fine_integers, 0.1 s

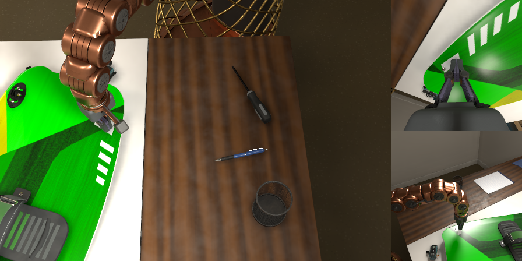R 730 293 67, -1 -1 -100, 100 0 -1, 0. Camera 954 838 1082, -32 -33 -89, -69 72 -1
73023,29287,6734,-22210,-22193,262,0

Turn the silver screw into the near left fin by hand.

73141,29189,6557,-22173,-22233,278,1300
